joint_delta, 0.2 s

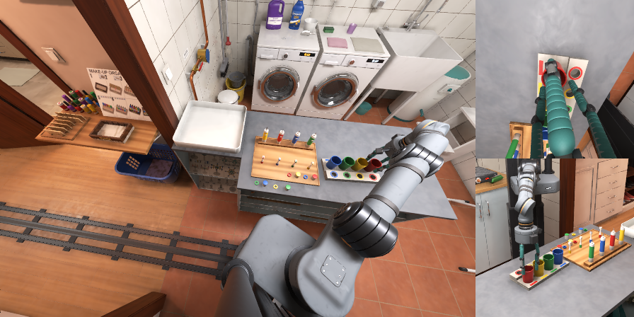R joints 9 7 80 28 -22 77 -27, 751 -171 82, 11 -3 -99, -17 -98 1, 67. Torso joints 822. Base. Camera -5 207 839, 41 29 -87, 57 -82 0

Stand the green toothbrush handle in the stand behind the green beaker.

R486513452541497508499500 B500500500
